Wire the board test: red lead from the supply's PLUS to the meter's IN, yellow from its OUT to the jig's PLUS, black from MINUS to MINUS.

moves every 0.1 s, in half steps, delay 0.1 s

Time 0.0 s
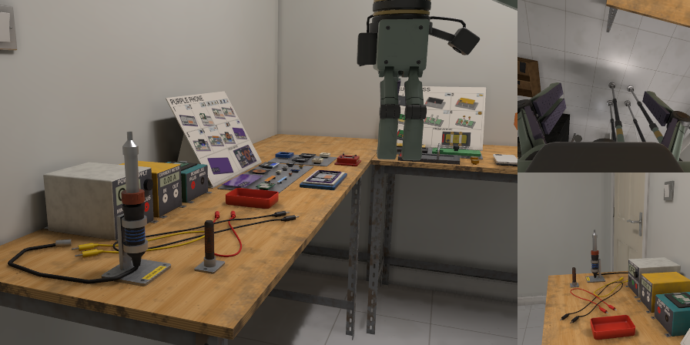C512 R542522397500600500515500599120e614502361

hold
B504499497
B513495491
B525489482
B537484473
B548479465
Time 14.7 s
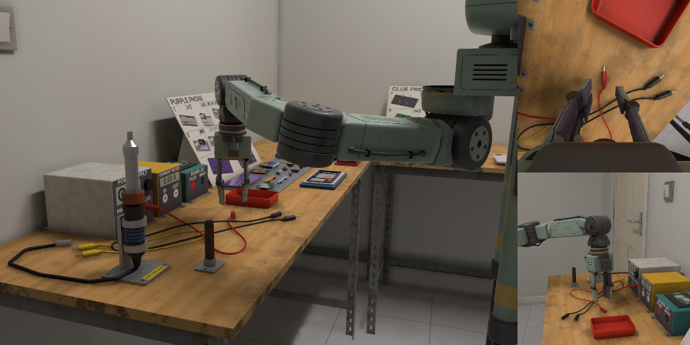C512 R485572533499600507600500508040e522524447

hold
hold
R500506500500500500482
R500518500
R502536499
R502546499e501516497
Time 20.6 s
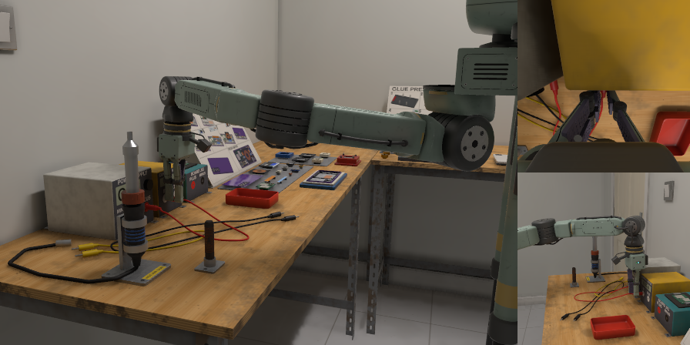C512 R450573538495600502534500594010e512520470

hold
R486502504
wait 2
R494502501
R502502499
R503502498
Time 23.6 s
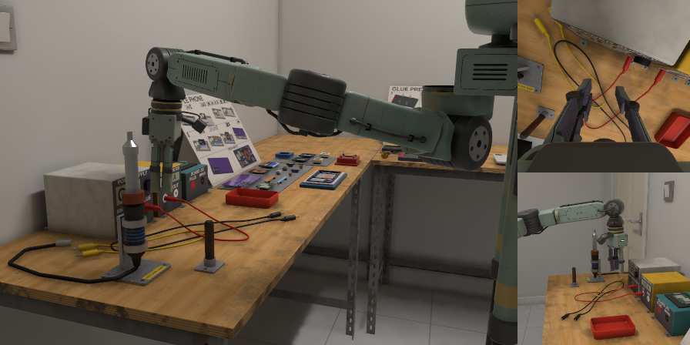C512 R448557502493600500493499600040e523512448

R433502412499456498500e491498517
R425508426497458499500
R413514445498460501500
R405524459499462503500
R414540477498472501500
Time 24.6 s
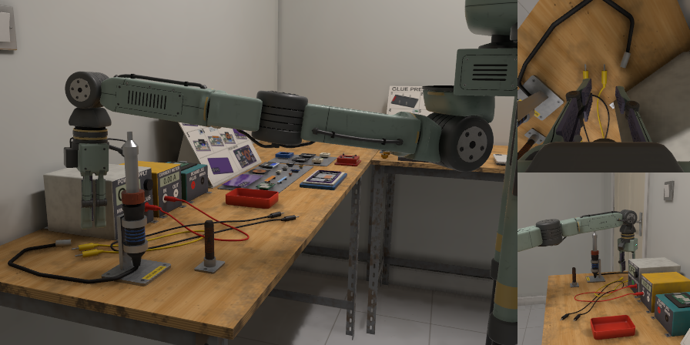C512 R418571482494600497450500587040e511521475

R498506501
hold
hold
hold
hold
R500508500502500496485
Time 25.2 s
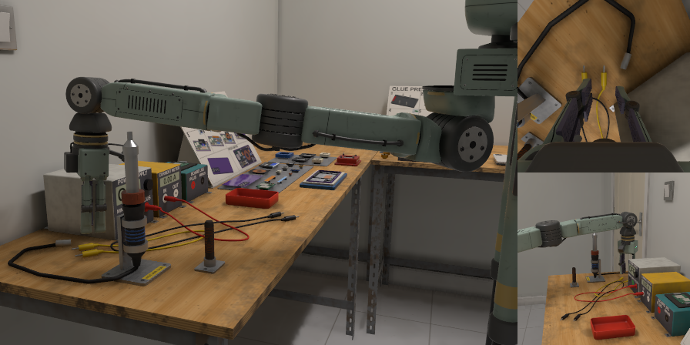C512 R418572482494600496450500587040e511521474

R502518499505498492500
R502532499505498492500
R500540500503500493500
R502540499502500496500e491520566
R501532502501500497500e495516534
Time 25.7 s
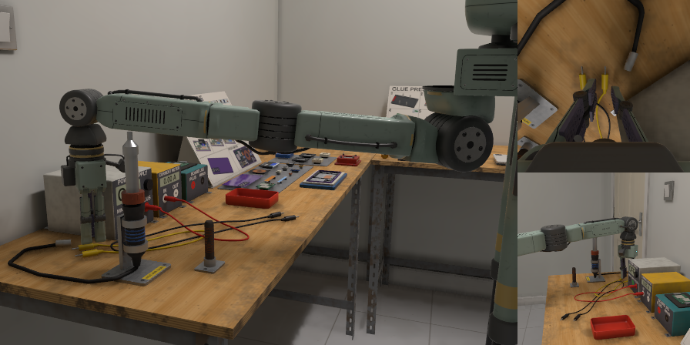C512 R418580482500600500450500586025e508526487

R499518498e500508496
R499506498
hold
hold
R500500500500500500475
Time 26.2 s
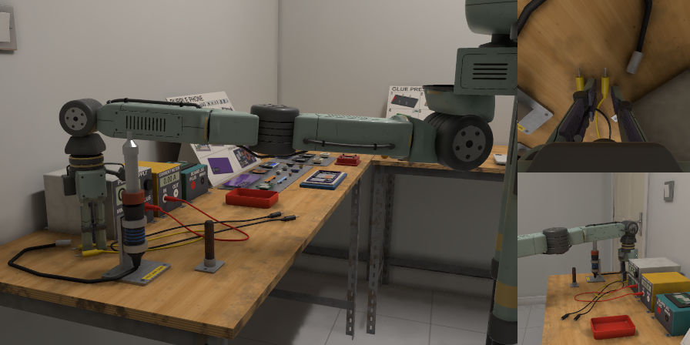C512 R418582482500600500450500586025e508527487

hold
hold
hold
hold
hold
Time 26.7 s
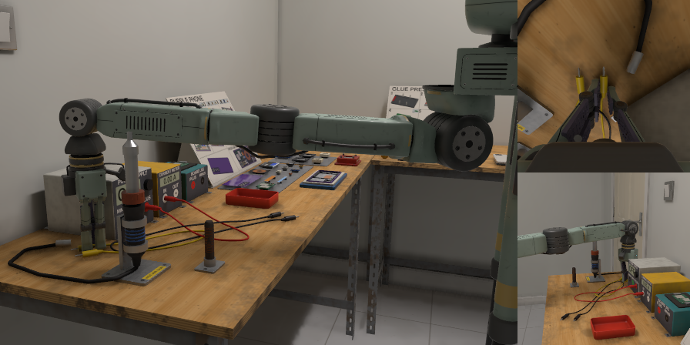C512 R418582482500600500450500586011e508527487

hold
hold
hold
hold
R500490500
R503474501
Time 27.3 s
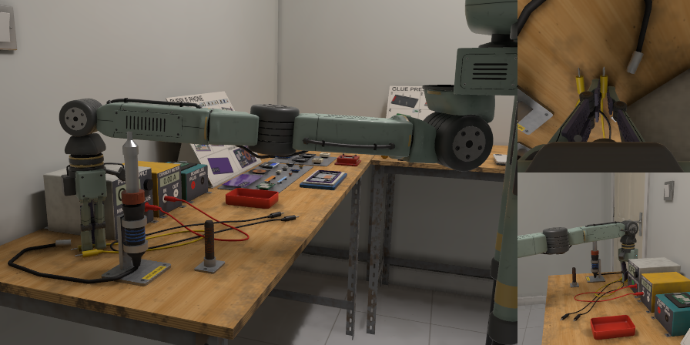C512 R418582482500600500450500586010e508527487

R506446499
R511426498
R521436499500502500500
R532462502502504499500e525474398
R536480502502506499500
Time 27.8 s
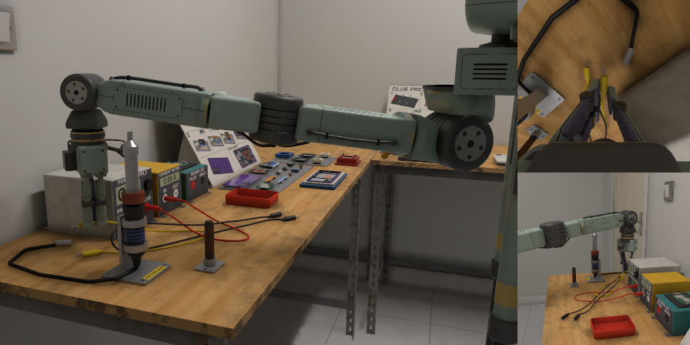C512 R421568482499600499451501587010e511519473

R536480506502508499500
R547482520502514499500
R569490540502524499500
R581498561502532499500e531490432
R580500578501536497500
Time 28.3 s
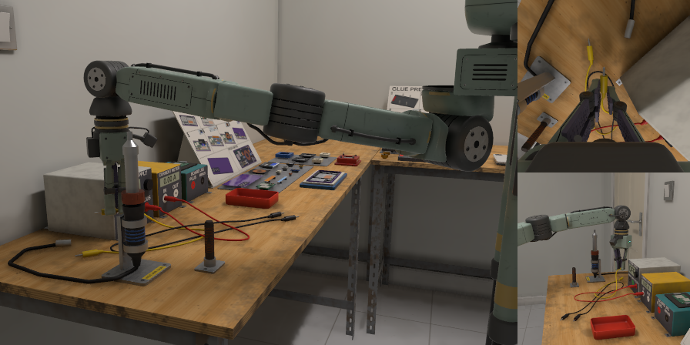C512 R434564488499600500463500593010e519516454

R572502585501536497500
R567502591501538497500e502496496
R563500593501538497500
R558500596502538499500
R554502596502538499500e487500524
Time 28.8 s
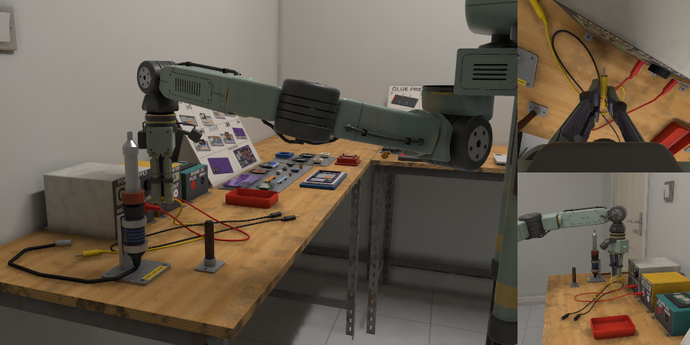C512 R453564511499600500496500600010e520515452

R553500599502538499500e483496534
R550500598500536500500e482498539
R547502598500534500500e479502546
R535510589502526499500e478506548
R520522575502516499500e480508547
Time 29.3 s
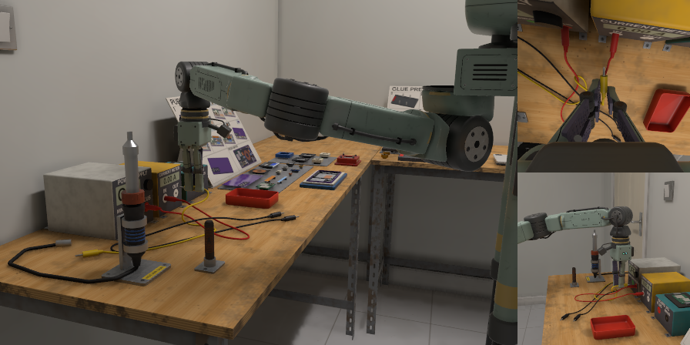C512 R466565536499600500528500596010e515515463

R504534553502508499500e483516538
R490538534500504500500
R486532515
R490518506
R494508501
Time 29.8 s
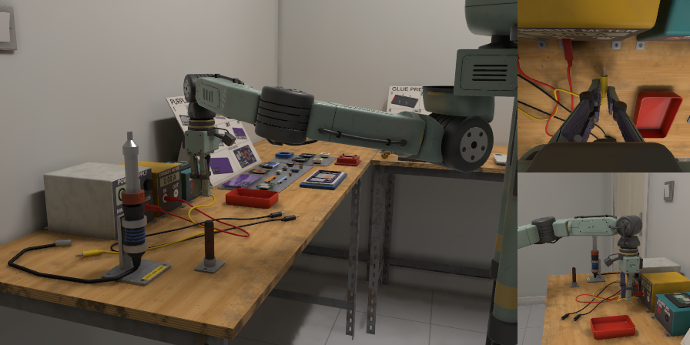C512 R466573547500600500534500594010e512519470

R497504499
hold
hold
hold
hold
R496500500
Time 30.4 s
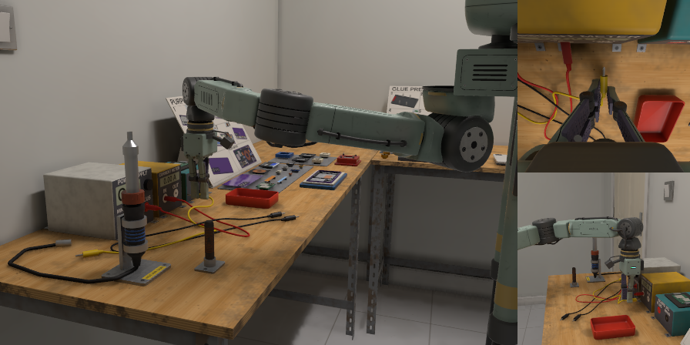C512 R465573547500600500534500594010e512519470

R489500505
R477500509
R468500512
R466500514
R470500511500500500500
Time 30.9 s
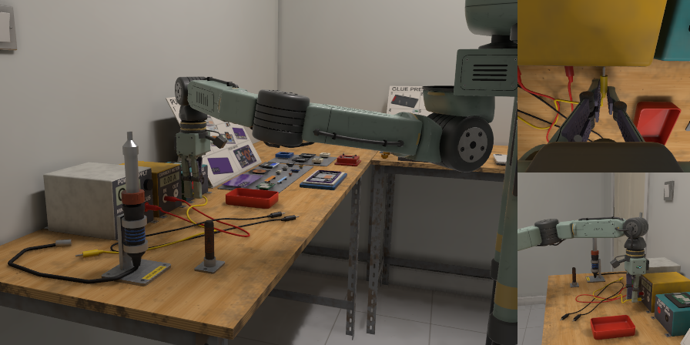C512 R459573549500600500534500594010e511520475

R479500508
R488500503
R492500502
hold
hold
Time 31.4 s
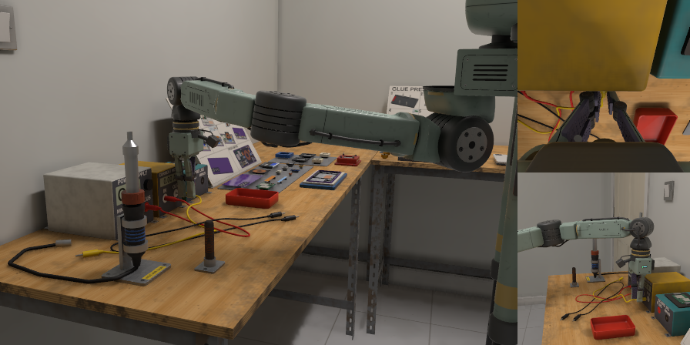C512 R456573550501600500534500594010e510521478

hold
R492500502
R486500504
R481500507
R476500507
R477500509
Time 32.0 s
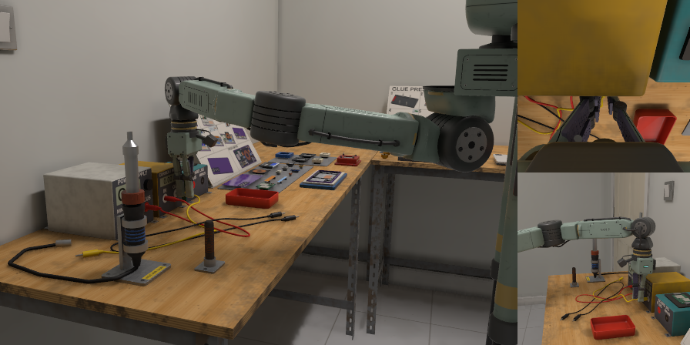C512 R455573550502600499534500594010e510521481

R483502506e500492504
hold
hold
R494500501
R502500499
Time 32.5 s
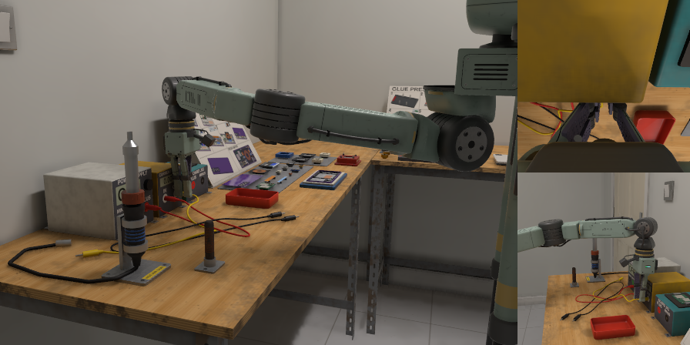C512 R454573551502600499534500594010e510520481

R503500498
hold
hold
R502500499500500500515
hold
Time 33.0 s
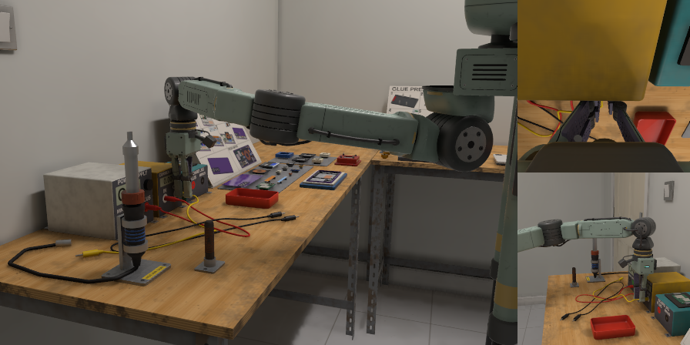C512 R454573551500600500534500594011e510520480

hold
hold
hold
hold
R504494500
R508484498
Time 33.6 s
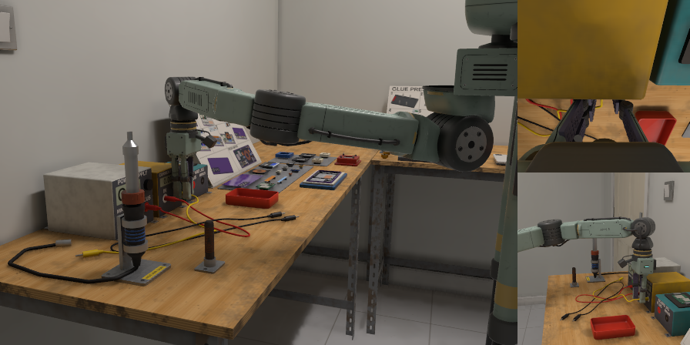C512 R454573550500600500534500594026e510520479

R513468490
R515456479500498500514
R508456455500494500500
R495464433500488500500e518478449
R479480415501480502500e518486445
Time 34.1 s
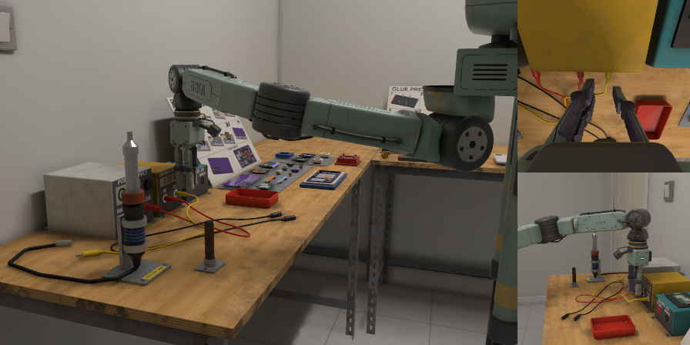C512 R457564544500600500531500595037e512515471

R468492405501472502500e520492444
R462500402501466502500e516496453
R458500399499464503500
R459500401499464503500
R457498402499464503500
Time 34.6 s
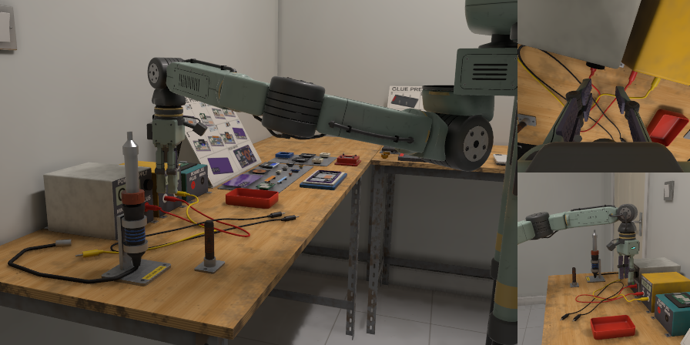C512 R448562519497600501504500600040e517515459

R456498400499464503500e512498474
R454500401498464504500e510494482
R451500403498464504500e506494491
R449500407498466504500
R447500408498468504500
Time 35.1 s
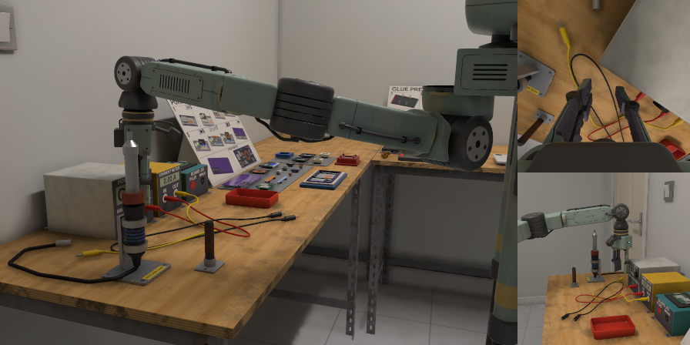C512 R436562493495600499471500596040e519514455

R447506413498470504500
R453518430499480503500
R463532450499488503500
R477540474
R488538488
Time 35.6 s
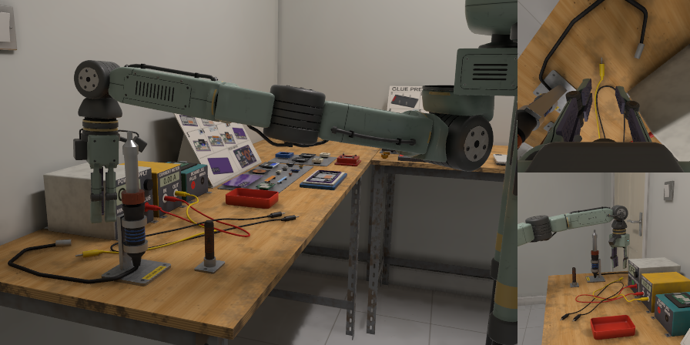C512 R424567474494600497453499588040e516519460

R496530498
R498516501
R499506503
hold
hold
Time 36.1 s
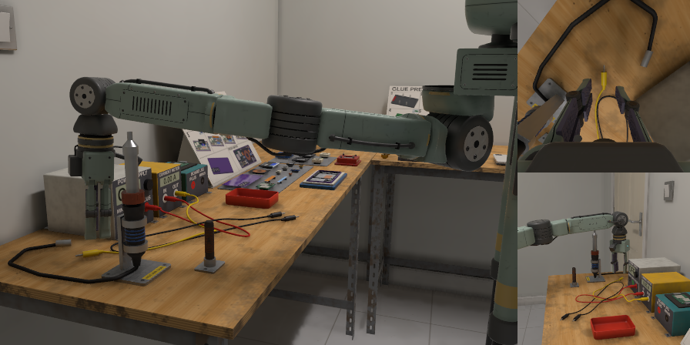C512 R423572474494600497453500588040e515521460

hold
hold
R500508500500498500482e500494500
R500518500
R500534500
R500546500500498500500
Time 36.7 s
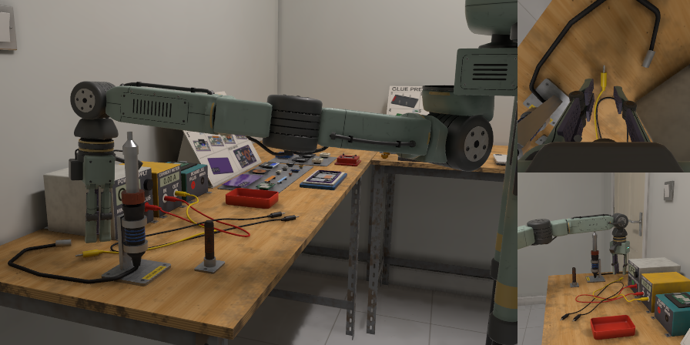C512 R423576474494600497452500588025e516522459

R500542500
R500526500
R500510500
hold
hold
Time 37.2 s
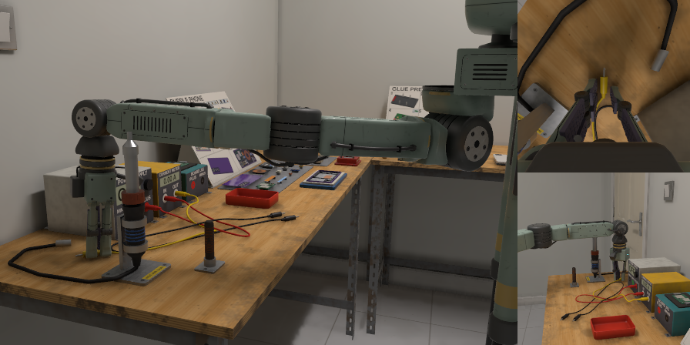C512 R423582474494600497452500588022e516525458

R500500500500500500478
hold
hold
hold
hold
hold
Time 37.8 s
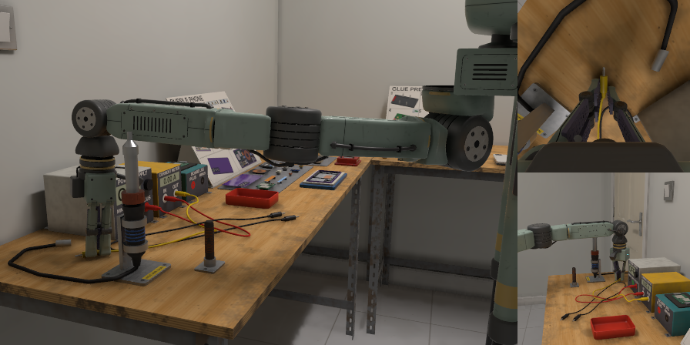C512 R423582474494600497452500588011e515525458

hold
hold
hold
hold
R500490500
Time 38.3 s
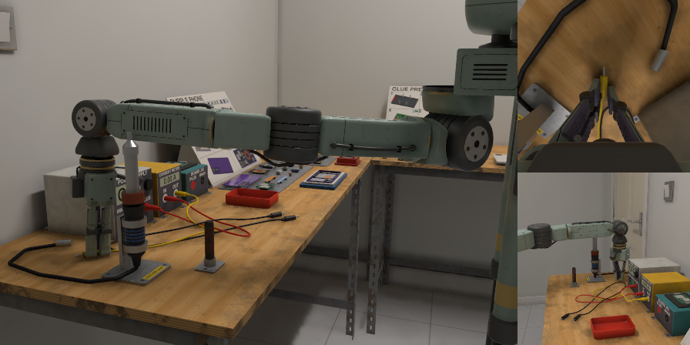C512 R423582474494600497452500588011e515525458

R501474502
R503446505
R510424513500502500500
R523426530499506498500
R538444552499510498500e517460482
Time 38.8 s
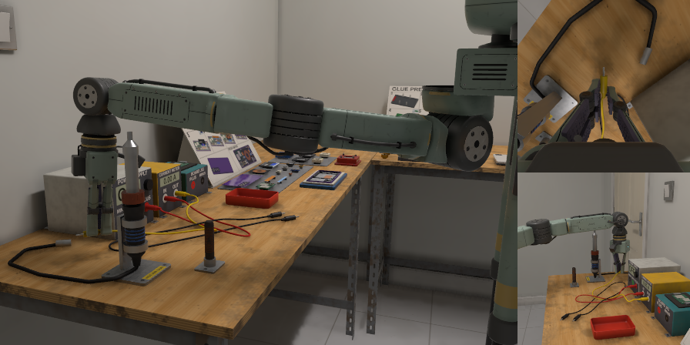C512 R425568477494600497453500588011e516519458

R551470572500516500500
R561486585502522499500
R563498588502526499500
R563502593502528499500e508496486
R561502594502528499500e502494496
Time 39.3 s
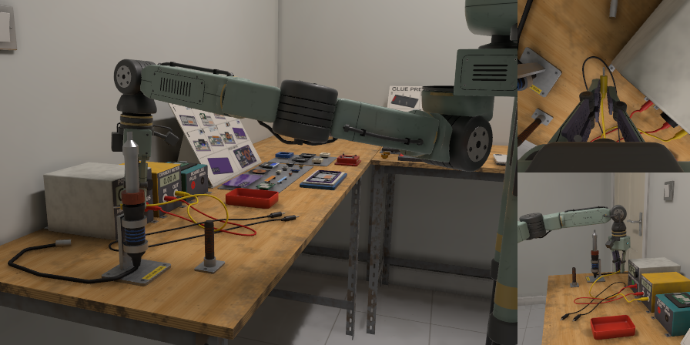C512 R440564498492600498471500596011e521515451

R559500593501526497500e499496505
R557500594501528497500e494498513
R557500594502528499500e491498517
R555500595502528499500e488498523
R554500596500528500500e485498533
